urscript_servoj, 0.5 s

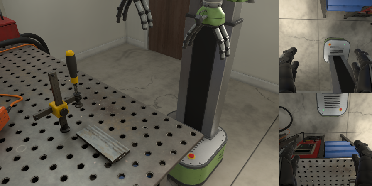R joints -17 -49 94 72 106 164 33, 373 -107 210, 0 0 -100, 0 100 0, 126, tips 18 -74 147, 18 74 147, -18 74 147, -18 -74 147. L joints 1 -59 82 90 118 151 -154, 331 203 163, 0 0 -100, 0 -100 0, 126, tips 18 74 147, 18 -74 147, -18 -74 147, -18 74 147. Torso joints 816. Camera 1071 566 488, -62 -57 -54, -68 74 -1
servoj([-0.2986, -0.8479, 1.6486, 1.2596, 1.8469, 2.8600, 0.5749]) # right
rq_move(0) # right
set_thumb([0.018, -0.074, 0.147]) # right
set_index([0.018, 0.074, 0.147]) # right
set_middle([-0.018, 0.074, 0.147]) # right
set_ring([-0.018, -0.074, 0.147]) # right
servoj([0.0219, -1.0233, 1.4328, 1.5768, 2.0533, 2.6295, -2.6817]) # left
rq_move(0) # left
set_thumb([0.018, 0.074, 0.147]) # left
set_index([0.018, -0.074, 0.147]) # left
set_middle([-0.018, -0.074, 0.147]) # left
set_ring([-0.018, 0.074, 0.147]) # left
set_torso([0.816])

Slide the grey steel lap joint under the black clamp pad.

servoj([-0.2966, -0.8498, 1.6546, 1.2573, 1.8360, 2.8717, 0.5622]) # right
servoj([0.0208, -1.0221, 1.4376, 1.5732, 2.0461, 2.6383, -2.6881]) # left
set_torso([0.796])
